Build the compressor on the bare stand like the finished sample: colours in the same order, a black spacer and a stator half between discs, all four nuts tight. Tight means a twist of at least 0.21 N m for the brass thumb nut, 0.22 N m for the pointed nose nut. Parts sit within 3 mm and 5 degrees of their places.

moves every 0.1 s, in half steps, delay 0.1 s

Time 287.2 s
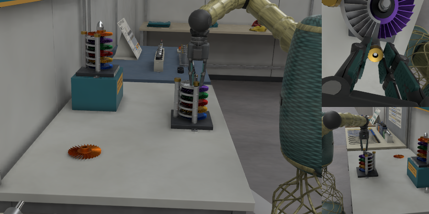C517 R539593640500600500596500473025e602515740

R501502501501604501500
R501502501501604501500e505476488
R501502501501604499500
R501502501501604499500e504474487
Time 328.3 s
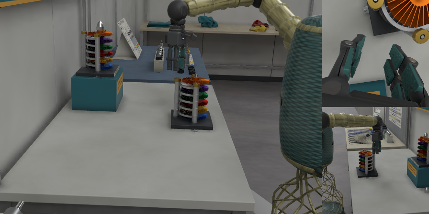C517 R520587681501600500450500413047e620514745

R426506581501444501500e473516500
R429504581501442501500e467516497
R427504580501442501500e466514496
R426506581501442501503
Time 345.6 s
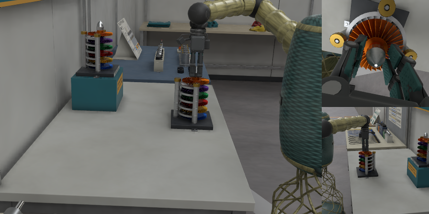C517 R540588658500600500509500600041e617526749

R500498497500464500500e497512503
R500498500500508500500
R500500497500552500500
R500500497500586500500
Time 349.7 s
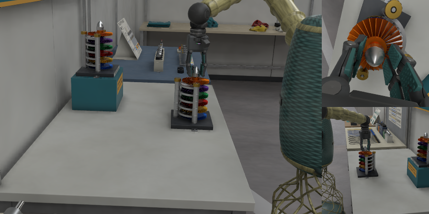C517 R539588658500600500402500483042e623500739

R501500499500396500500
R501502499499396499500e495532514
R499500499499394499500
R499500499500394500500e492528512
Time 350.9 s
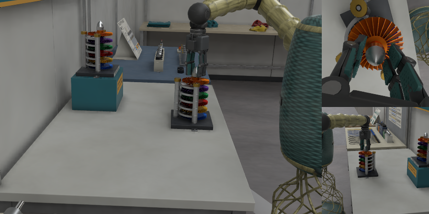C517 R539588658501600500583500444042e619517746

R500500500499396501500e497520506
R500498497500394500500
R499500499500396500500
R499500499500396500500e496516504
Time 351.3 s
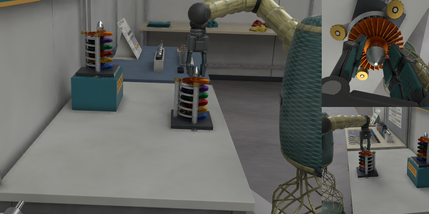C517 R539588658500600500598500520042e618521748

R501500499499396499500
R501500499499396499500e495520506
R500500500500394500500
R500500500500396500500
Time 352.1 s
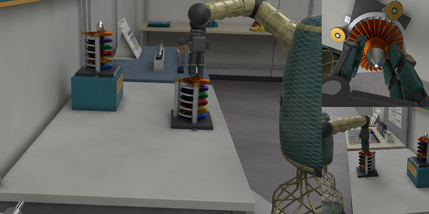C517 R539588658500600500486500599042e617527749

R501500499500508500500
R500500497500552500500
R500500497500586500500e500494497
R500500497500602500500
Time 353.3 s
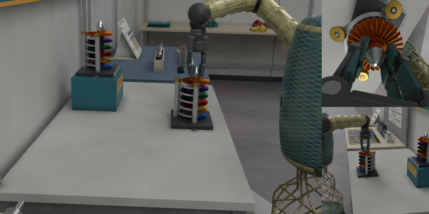C517 R540588658500600500600500498032e618520748

R498500496501606501500e501486496
R498500496501606501500
R498500496501606501500
R498500496501606501500e504478493
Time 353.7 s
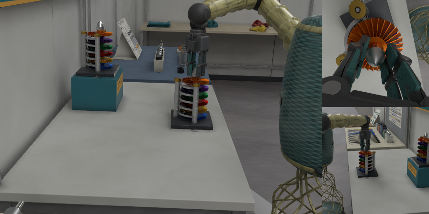C517 R540588658500600500569500427032e619517747

R497500497501606501500
R497500497501606501500e504478493
R497500497501606501500
R497500497501606501500e505476491
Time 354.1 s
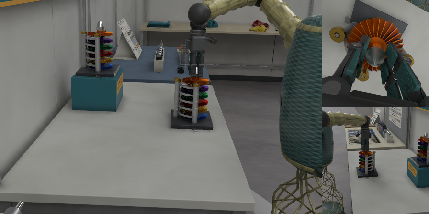C517 R540588658500600500507500400032e620513745

R499500499501606501500
R499500499501608501500e505474488
R499500499501608501500
R499500499501606501500e503470484
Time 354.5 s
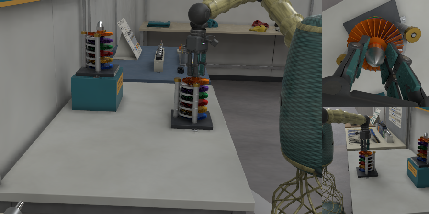C517 R540588658500600500433500425032e622507743

R499500499501604501500
R499500499501604501500e505468483
R500500500501596501500
R500500500500582500500e505474486
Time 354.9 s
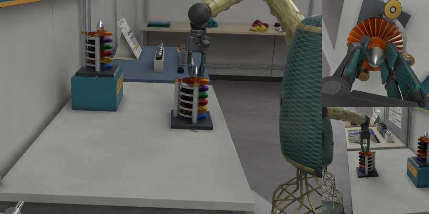C517 R540588658500600500400500504032e623501739

R500500500500554500500
R500500500500522500500
hold
hold
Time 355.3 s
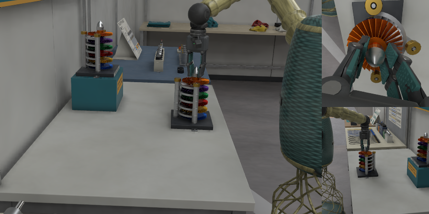C517 R540588658500600500407500536032e623496737

R500500500500486500510
R500500500500468500500e498514509
R500500500500438500500
R499500499500410500500e494530516
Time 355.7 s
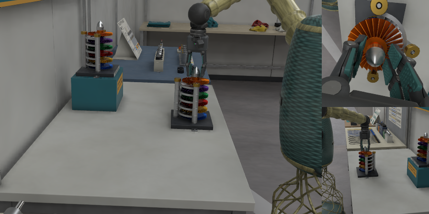C517 R540588658500600500402500519042e623498738

R500498497500398500500
R501500499500396500500e495534517
R500500500500394500500
R499500499499394499500e492532515
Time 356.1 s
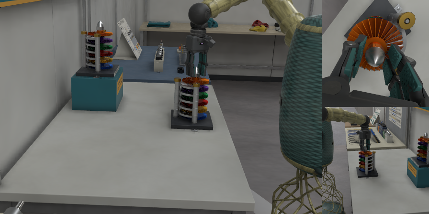C517 R540588658499600500416500446042e622504741

R500500497499396499500
R501500499500396500500e492530512
R501500499500396500500
R500500500500396500500
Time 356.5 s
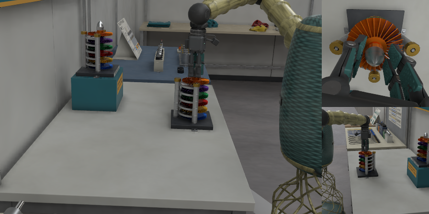C517 R540588658500600500479500402042e621510744

R499500499500396500500e493522507
R499500499500396500500
R500500500500394500500e495520506
R501500499500396500500e495520506
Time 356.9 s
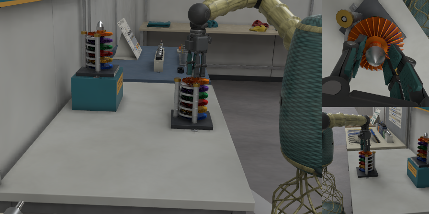C517 R539588658500600500554500416042e620515746

R500500497500396500500
R499500499500396500500e493520505
R501500499501394499500
R501500499499396499500e495520506
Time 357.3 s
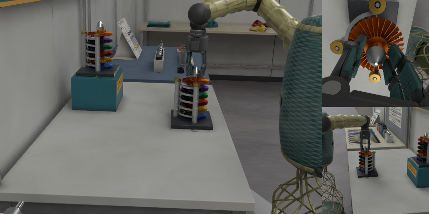C517 R539588658500600500596500470042e619519747

R499500499499396499500
R499500499500396500500
R501500499500394500500e496518504
R501498499500394500500
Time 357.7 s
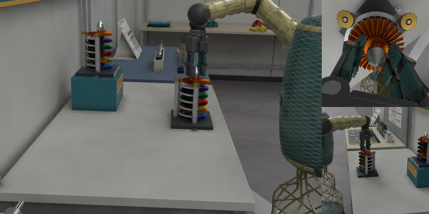C517 R539588658500600500588500547042e618522748

R500500500499396499500
R499500499499396499500e496516504
R500500497500396500500
R501500499500408500500
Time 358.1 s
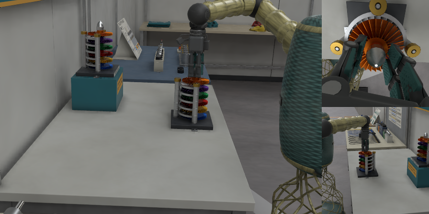C517 R539588658500600500519500598042e617526749

R500498500500424500479
R499498499500464500500
R500500497500508500500e497508503
R500500497500552500500
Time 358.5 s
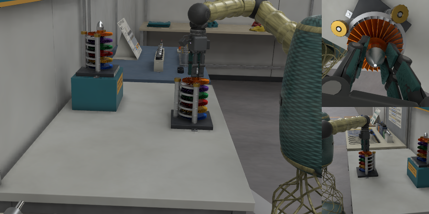C517 R539588658500600500478500598031e617527749

R500500497500586500500
R500500497500602500500
R500500497500606500500e503488497
R501500496501608501500
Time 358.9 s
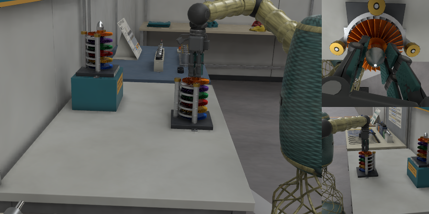C517 R539588658500600500539500592031e617525749

R501500496501608501500
R501500496500606500500e504486496
R501500496500606500500
R498500496500606500500e501488496
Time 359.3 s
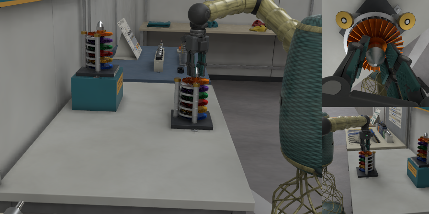C517 R540588658500600500593500537031e618522748

R498500496500606500500
R498500496500608500500
R498500496501608501500e503486497
R498500496501606501500
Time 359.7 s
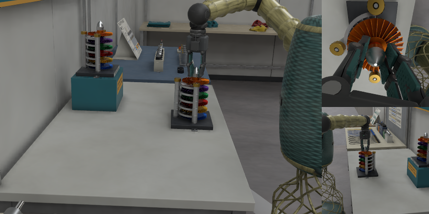C517 R540588658501600500591499459031e619519747

R498500496500606503500
R498500496500608503500e507480493
R500500497501606501500
R499500499501606501500e502480491
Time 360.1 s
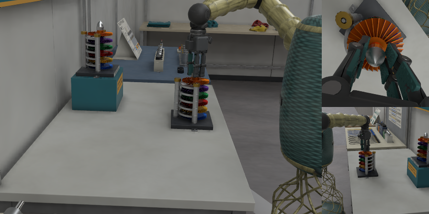C517 R540588658500600500535499407031e620515746

R499500499501608501500
R499500499501608501500e502474489
R499500499501606501500
R499500499503606500500e502470486
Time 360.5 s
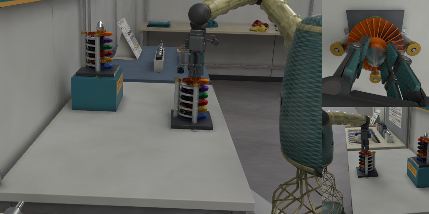C517 R540588658500600499458499409031e621511744

R499500499503606500500
R499500499500606500500e503472484
R499500499500606500500e502472486
R499500499501604501500e503470484
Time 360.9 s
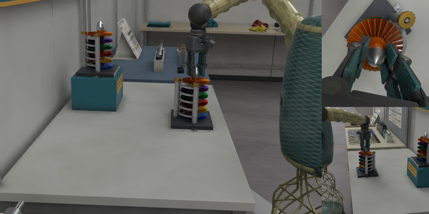C517 R540588658500600500406500466031e622505741

R499500499501596501500
R499500499501582501500e503472484
R500500500500554500500
R500500500500524500500
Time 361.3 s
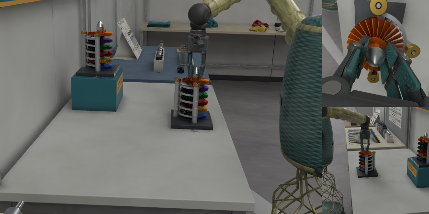C517 R540588658500600500405500531031e623498738

hold
hold
R499500499500486500510
R499500499500466500500
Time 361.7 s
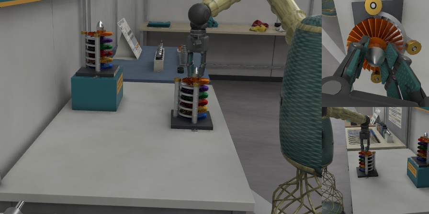C517 R540588658500600500406500535031e623497737

R500500500500436500500e495524512
R500500500500410500500e494534519
R500500500500398500500e494534519
R500500497500396500500
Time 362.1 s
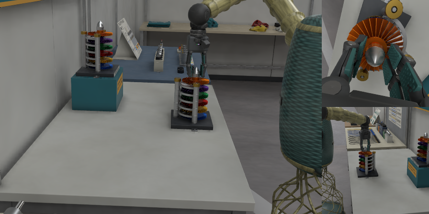C517 R539588658500600500402500483041e622502740

R500500497500396500500e494530513
R500498497500394500500
R500500500499396499500e494530513
R500500500501396499500
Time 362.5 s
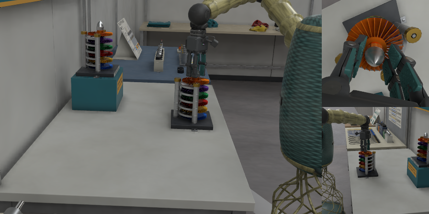C517 R539588658499600500443499418041e621508743

R501502499500396500500e495526509
R500500497500394500500
R501500499499396499500e495524509
R500498500500396500500
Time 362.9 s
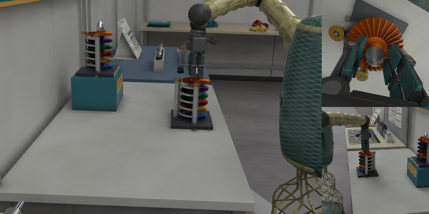C517 R540589658500600500509500400041e620513745

R499500499500396500500e493522507
R500500497500396500500
R500500497500394500500e495518506
R500498500500394500500
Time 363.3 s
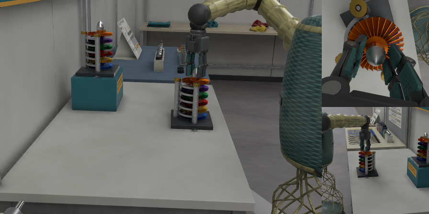C517 R539588658500600500583500444041e619517747

R500500500501396499500e493522507
R500500497500396500500
R500502497499396499500
R500500500499396499500
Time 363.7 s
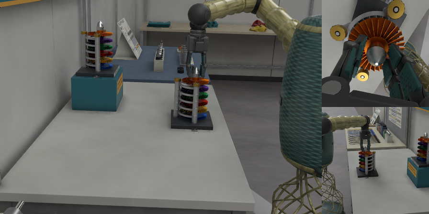C517 R539588658500600500600500509041e618522748

R500500500500396500500e496518504
R500498500500394500500
R501500499500394500500
R500500497500396500500e494514503
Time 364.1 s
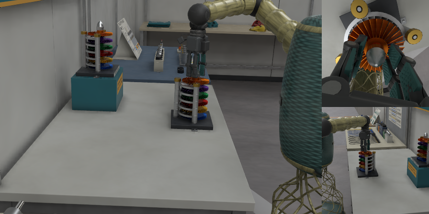C517 R539588658500600500555500583041e617525749

R500500497500396500500
R500500500499406499500
R500500500500424500479e497512503
R500498497500464500500
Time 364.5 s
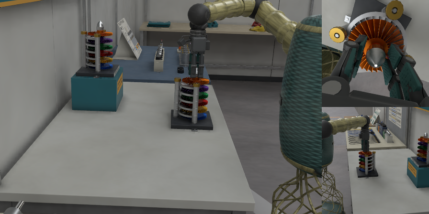C517 R539588658500600500486500599041e617527749

R500500497500508500500
R500500497500552500500
R500500497500586500500e503490497
R500500497500602500500
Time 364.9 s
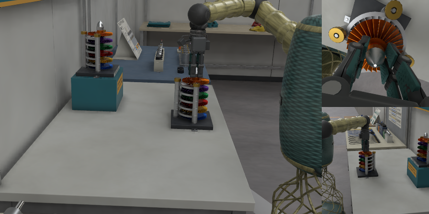C517 R539588658500600500493500600031e617527750

R501500496500606500500e501488496
R501500496501606501500
R501500496501604501500
R501500496500606500500e501488496
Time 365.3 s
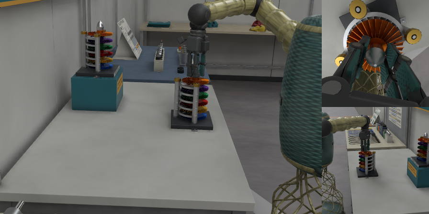C517 R539589659500600500572500570031e618525749

R500500494500606500500
R500500494500606500500
R500500494500606500500e501488496
R498500496500606500500
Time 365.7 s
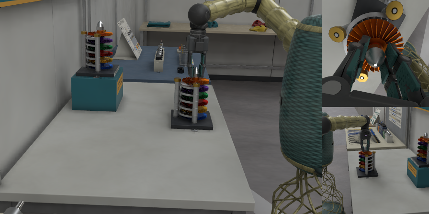C517 R540589659500600500600500509031e618521748

R498500496499606501500
R498500496499606501500e505482494
R498500496499606501500
R498500496501606501500e503482494
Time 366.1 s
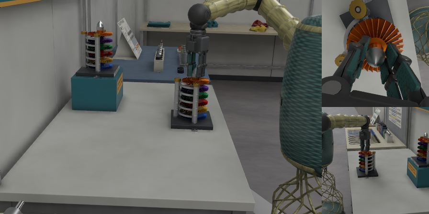C517 R540589658500600500570500428031e619518747

R498500496501604501500
R497500497501606501500
R497500497501606501500e504478493
R497500497501604501500
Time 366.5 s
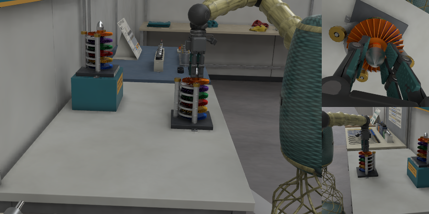C517 R540589658500600500509500400031e620513745

R497500497501588501500
R499500499501570501500e504486496
R499500499501548501500
R499498499500530500500
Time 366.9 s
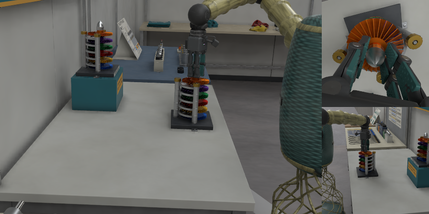C517 R540589658500600500444500417031e621509743

R499498499500524500500
R500500497500494500500
hold
R501500499500494500500
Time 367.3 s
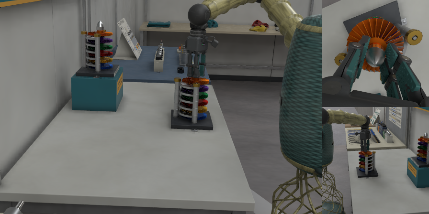C517 R540589658500600500438500422031e621508743

hold
hold
R501500499500518500500
R500500497500536500500e500496497
R501500499500544500500
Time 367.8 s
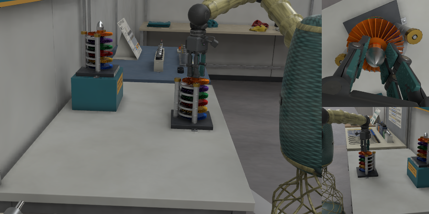C517 R540589658500600500433500425031e621508743

R501500499500542500500
R501500499500528500500
hold
hold
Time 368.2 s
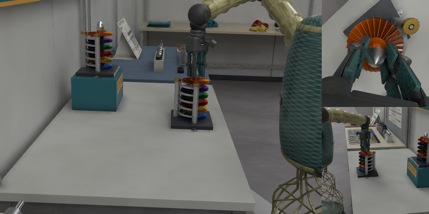C517 R540589658500600500418500443031e622506742

R501500499500502500520
hold
R500498500
hold
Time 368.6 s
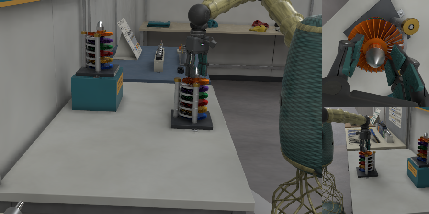C517 R540589658500600500418500443051e622506742

hold
hold
R500474497500500500507
R500446497500500500519e513488498
R500420497e518482495
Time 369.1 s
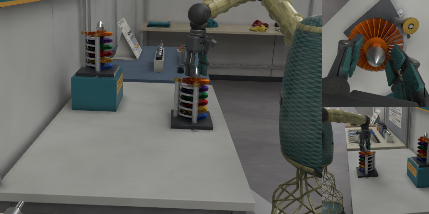C517 R540587658500600499417500444054e622505742

R501404499500500500517e522476490
R515400495e528474490
R531402490500500500523e535474491
R553418483e531498504
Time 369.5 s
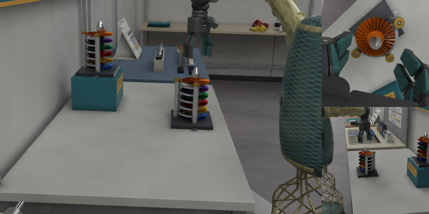C517 R540570658500600499417500444085e628501741

R567434477501500499516e528516514
R560456482e522516512
R546472485e513514509
R525486490e505510507
